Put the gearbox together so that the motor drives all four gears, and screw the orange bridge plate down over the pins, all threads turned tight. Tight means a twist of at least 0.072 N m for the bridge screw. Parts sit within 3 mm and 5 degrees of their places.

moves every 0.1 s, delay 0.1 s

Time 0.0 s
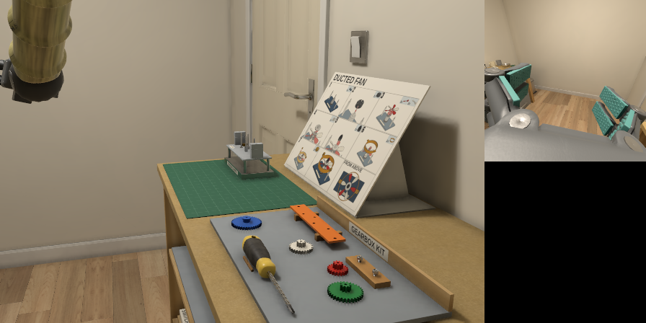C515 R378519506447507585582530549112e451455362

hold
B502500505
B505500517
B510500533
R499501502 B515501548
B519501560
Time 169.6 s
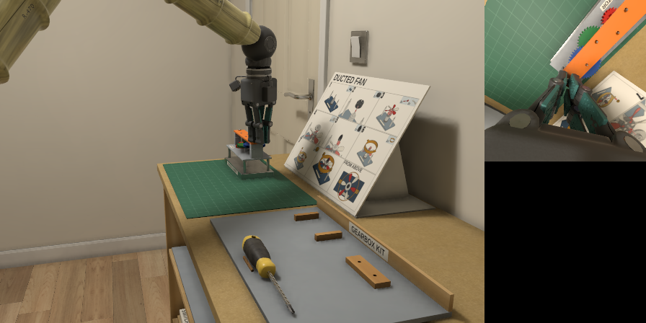C515 R508561545500600501583499555007e424455474

R494500500500555501500
R495500501500554500500
R496500502500544500500
R497500502500531500500
R498500501500517500500
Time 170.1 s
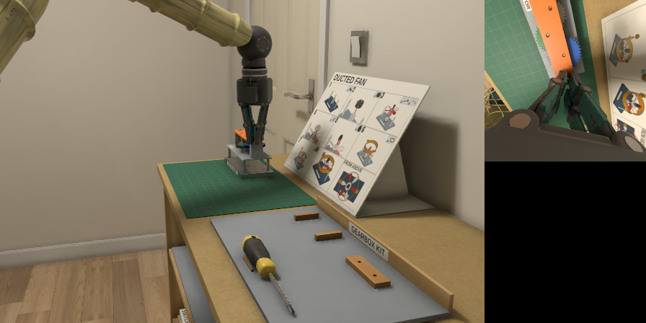C515 R506561545501600501593500462007e409461486

hold
hold
R500500501500499500510
R500500501500499500507
hold
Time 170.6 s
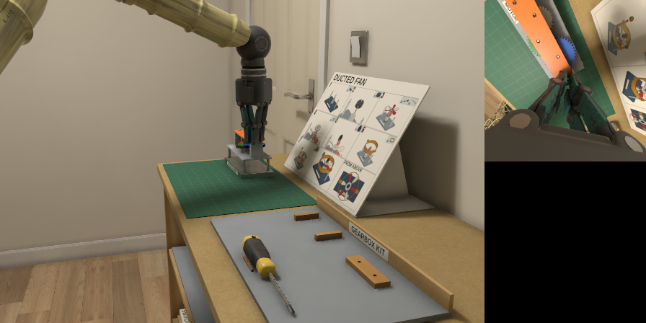C515 R506561546501600500586500449010e407462488

R500500499
R500500499500499500500
R501500499500486500500
R502499499500469500500
R503499498500456500500
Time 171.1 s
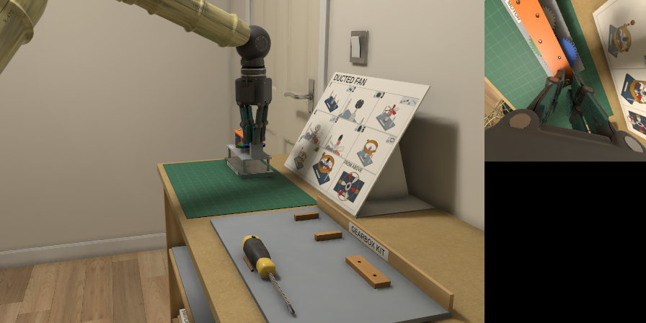C515 R506561546501600500590499456014e409462487

R504499499500447500500
R504498501500443500500
R505498502500442500500
R504498503500442500500
R503499503500442500500
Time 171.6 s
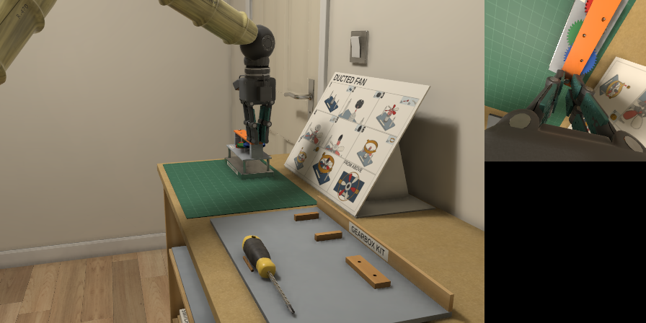C515 R508561546500600500587500549014e422455475

R502500504500442500500
R502500504500442500500
R500500505501442500500
R499500505501443500500
R498499504500443500500e532505478
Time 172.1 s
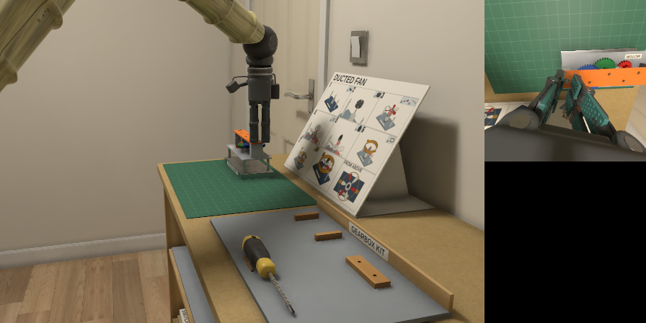C515 R509561548500600500497500600014e438454463

R498500504500442500500
R497500503500442500500
R496500503500442500500
R495499502500442500500
R495500501500442500500
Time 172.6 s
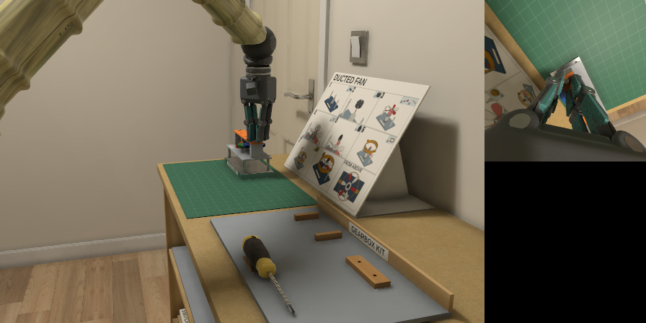C515 R508561550499600499410500545014e454457452

R495500500500442500500
R495500499500442500500
R495500498500443500500
R496501497500444500500e525514481
R497501497500454500500e522513484
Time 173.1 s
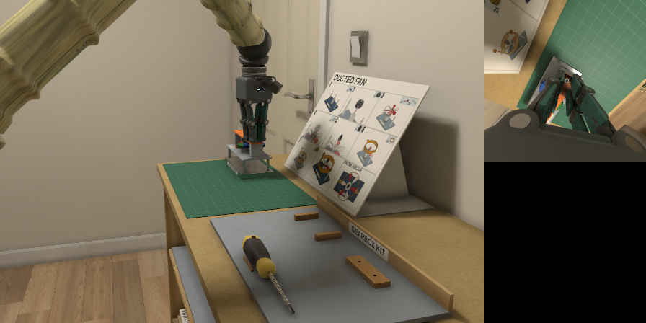C515 R506561549500600499419499442014e466462443

R498501498500468500500
R498500499500483500500
R498500500500494500485
hold
R500500500
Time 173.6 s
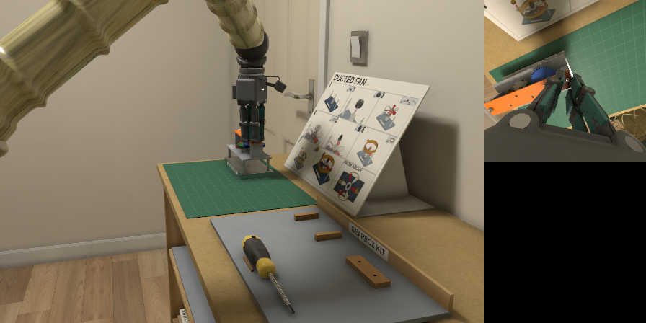C515 R505561548501600499458500409014e473466438

hold
R500499500500501500500
R500499501500513500500
R501499502500530500500
R502500503500545500500
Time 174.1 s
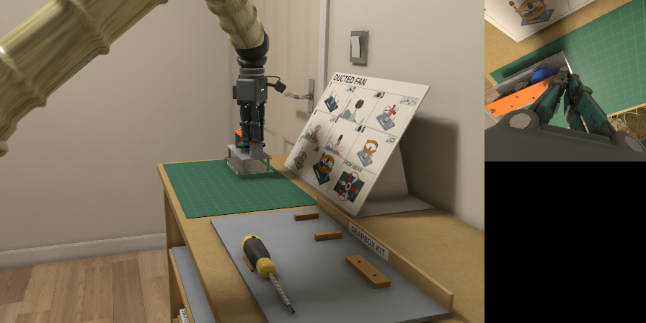C515 R505561549500600499452500412007e472466439

R503500503500553500500
R504500502500556500500
R504500501499558500500e477490517
R504500500499558500500
R504500499499558500500
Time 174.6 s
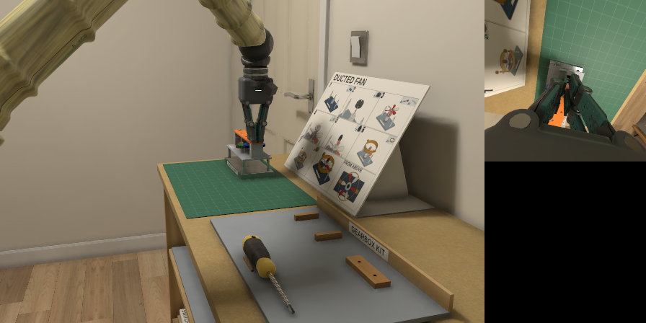C515 R507561550499600500401499490007e461460447

R503500498499557499500
R503500497499557499500
R502500496499558500500
R501500496499558500500
R500500495499557500500
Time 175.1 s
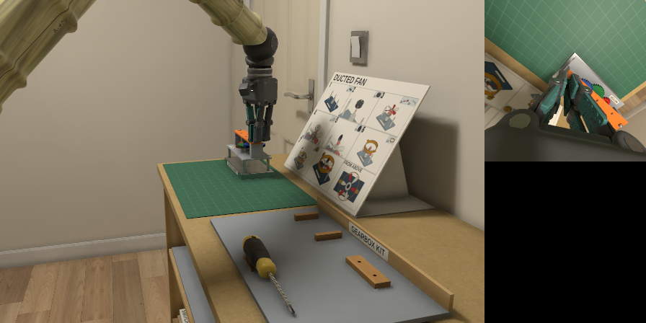C515 R509561549499600501444499583007e447455457

R499500495499557500500e471497520
R498500495499558500500e471498520
R497500496499558500500
R496500496499557500500
R495500497499557500500
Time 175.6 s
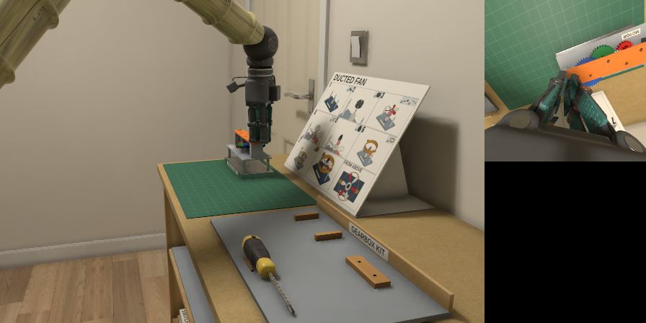C515 R509561546499600501547499588007e432454468

R495500498499558500500
R494500499499558500500
R494500500500558500500
R494500501500557500500
R496500501500546500500
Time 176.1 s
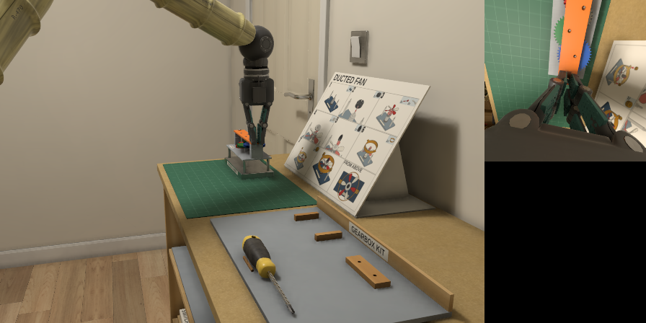C515 R507561545501600501600499500007e414458481

R497500502500531500500
R498499501500517500500
hold
hold
R500499501500499500510
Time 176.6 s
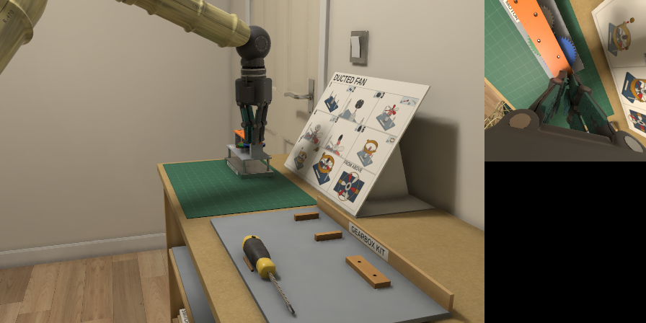C515 R506561545501600500587499450007e407462487

R500499501500499500508
hold
R500501499
R500501499500498501500
R500500499500487500500
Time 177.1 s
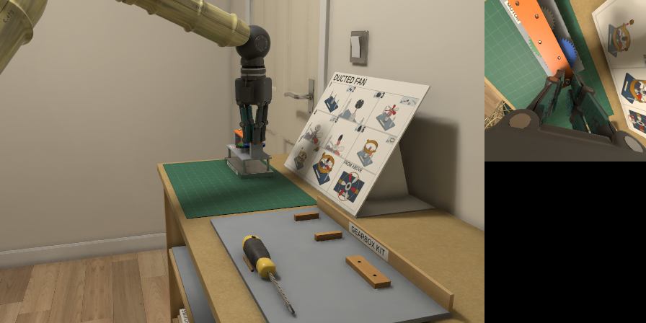C515 R506561546501600500587499450015e407462487

R502499499500471500500
R503499499500457500500
R505499499500449500500
R504499500500446500500
R503498502500445500500
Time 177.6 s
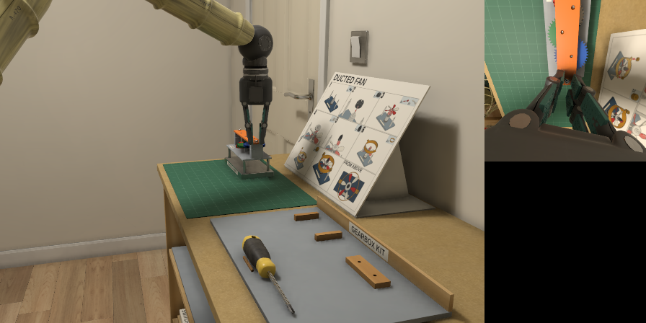C515 R507561545500600500600500507015e416458480

R504498503500445500500
R504499503500444500500
R502500503500444500500
R501500504500445500500
R500499505501445500500
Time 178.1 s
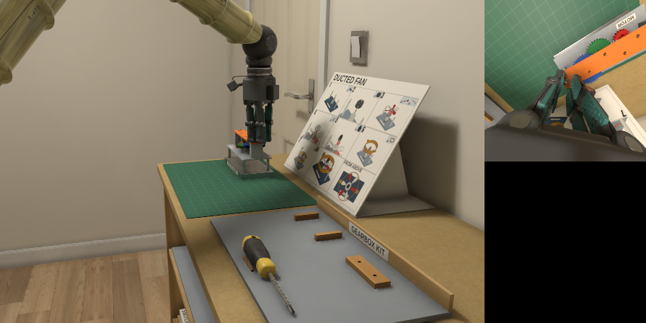C515 R509561547500600500544500590015e431454468

R500499505501445500500
R499500504500445500500e531504478
R498500504500445500500
R497500504500444500500
R496500503500445500500
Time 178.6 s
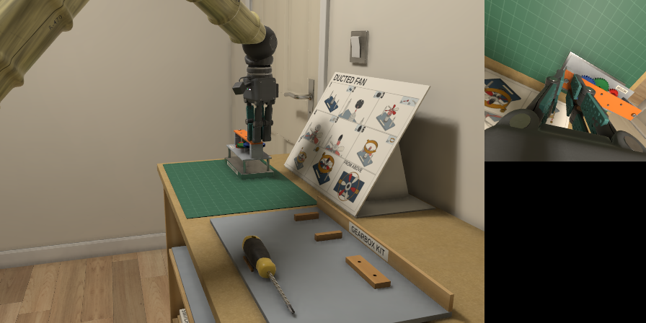C515 R509561549499600500446500584015e447455457

R496500502500445500500
R496500501500445500500
R495500500500445500500
R495500500500444500500
R495500499500444500500
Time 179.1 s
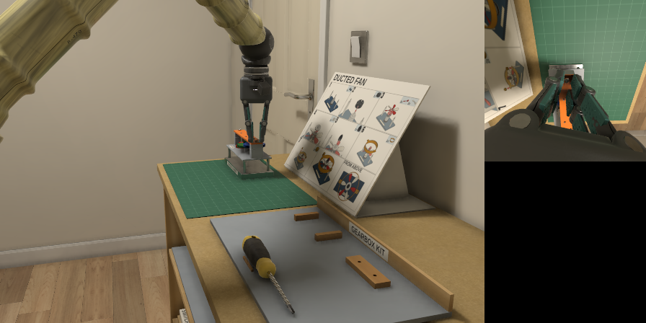C515 R507561550500600499400500496015e460459448

R495501498500446500500e525513482
R497501498500456500500
R498501498500470500500
R498500499500484500500
R498500500500494500485
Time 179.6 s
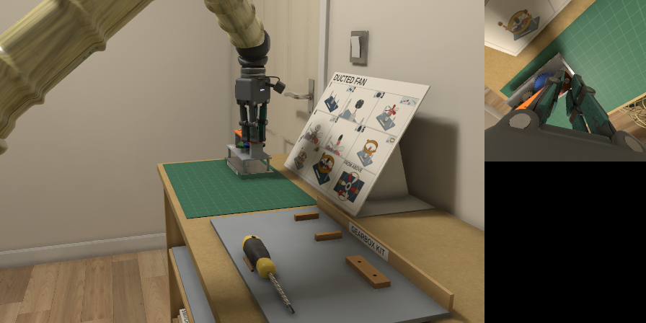C515 R505561549500600499438500422015e470465440

hold
hold
hold
R500500500500502500500
R501500501500514500500
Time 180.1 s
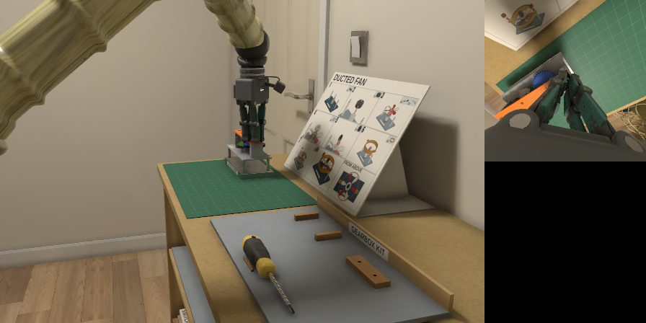C515 R505561549501600499442500418007e471465440

R502500502500530500500
R503500502500544500500
R503500502500554500500
R504500501500558500500e477489517
R504500500499558500500e477490517
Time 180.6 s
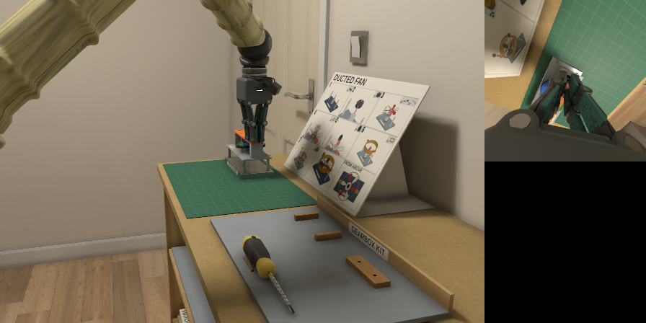C515 R506561550499600500406499467007e464461445

R504500499499558500500
R503500498499558500500
R503500497499558500500
R502500496499558500500
R501500496499558500500
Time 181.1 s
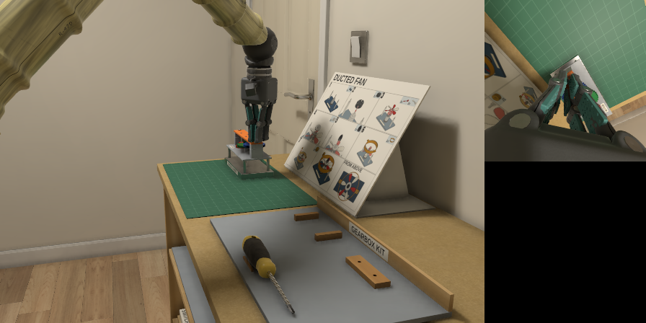C515 R509561549499600500427499568007e451456455

R500500495499558500500
R499500495499558500500
R498500495499558500500e469499521
R497500496499558500500e469501522
R496500496499558500500e468503524
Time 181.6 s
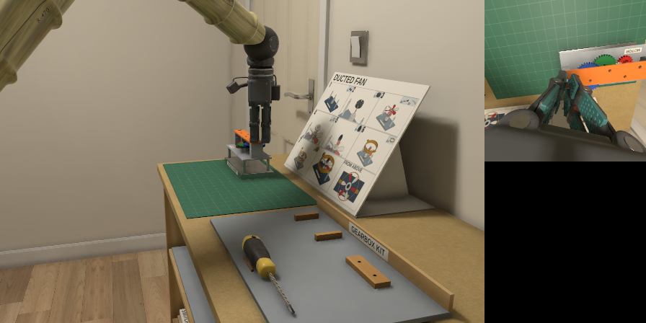C515 R510561547499600502526499596007e435454465

R495500497499558500500e467505526
R495500498499558501500
R494500499499558501500
R494500500499557500500
R495500501499547500500
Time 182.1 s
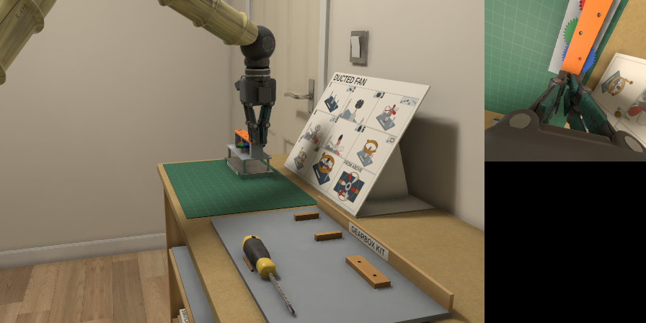C515 R508561545500600501598500522007e418456478

R496500501500532500500
R498500500500517500500
hold
hold
R499500500500500501510
